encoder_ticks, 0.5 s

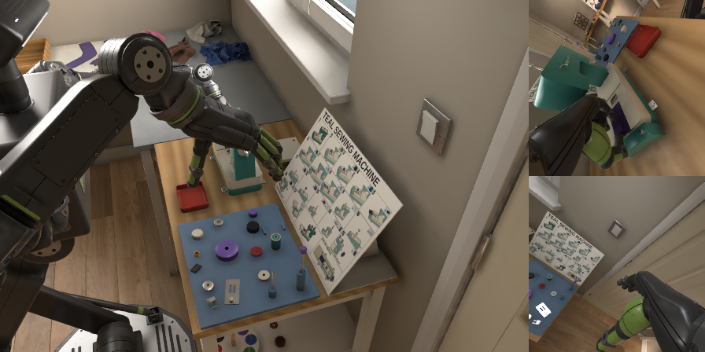R joints 8 118 32 111 -67 82 -146, 360 -334 511, 0 0 -100, 100 0 0, 96, tips 15 -12 123, 21 106 124, 4 106 125, -13 107 122, -28 104 102. L joints 34 56 -33 71 101 -71 -103, 504 390 61, 34 1 -94, -1 100 0, 12, tips 18 -29 107, 17 -68 108, 6 -44 72, -10 -41 63, -22 -39 57. Torso joints 422. Base. Camera 260 -835 930, 22 73 -64, 96 -30 -1
2143,3387,2418,3308,1285,2986,382,96,15,-12,123,21,106,124,4,106,125,-13,107,122,-28,104,102,2440,2690,1670,2851,3202,1241,871,12,18,-29,107,17,-68,108,6,-44,72,-10,-41,63,-22,-39,57,422,0,0,2048

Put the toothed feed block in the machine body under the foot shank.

2143,3387,2418,3307,1285,2986,382,96,15,-12,123,21,106,124,4,106,125,-13,107,122,-28,104,102,2254,2877,1759,3090,3310,1324,938,10,18,-29,107,18,-65,108,6,-44,74,-10,-41,66,-21,-40,58,423,0,0,2048
